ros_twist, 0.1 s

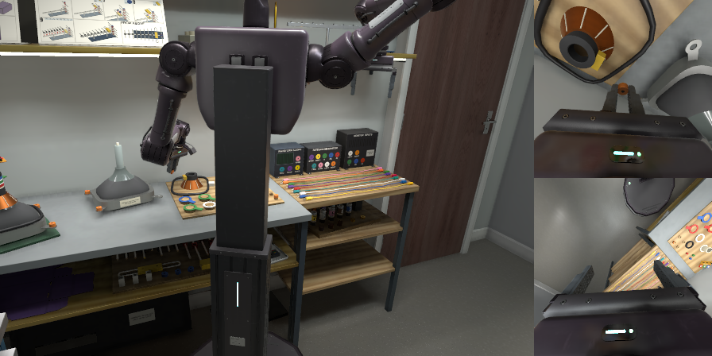R 286 -362 505, 0 0 -100, 19 98 0, 110. L 467 440 104, 15 30 -94, -90 44 0, 18. Base. Camera -996 -175 661, 93 11 -36, 13 -99 3

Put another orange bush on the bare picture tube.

right_twist: {linear: {x: 0.000, y: 0.000, z: 0.000}, angular: {x: 0.00, y: 0.00, z: 0.00}}
right_gripper: {position: 0.110}
left_twist: {linear: {x: 0.004, y: 0.163, z: -0.006}, angular: {x: 0.00, y: 0.02, z: 0.38}}
left_gripper: {position: 0.000}
cmd_vel: {linear: {x: 0.000, y: 0.000}, angular: {z: 0.00}}
